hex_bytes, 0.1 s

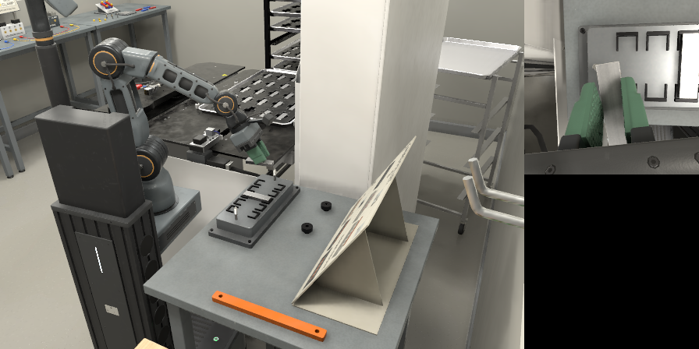R -22 628 1223, 51 85 -17, -32 1 -95, 21. Base. Camera 1660, -1 49 87, 100 3 0

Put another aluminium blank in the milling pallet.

8268EB86E7A780A874E5B800800800
